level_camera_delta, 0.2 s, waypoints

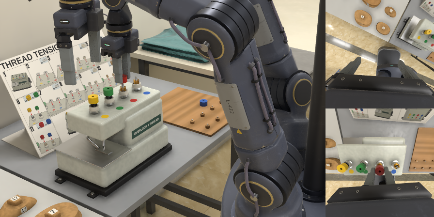R -126 555 1360, 0 100 0, 52 0 85, 26. L -166 378 982, 0 100 0, 28 0 96, 110. Base. Camera 808, -1 43 90, 100 3 0

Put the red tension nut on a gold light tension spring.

R500505499500500500492 L500500500500500500500 B500501500
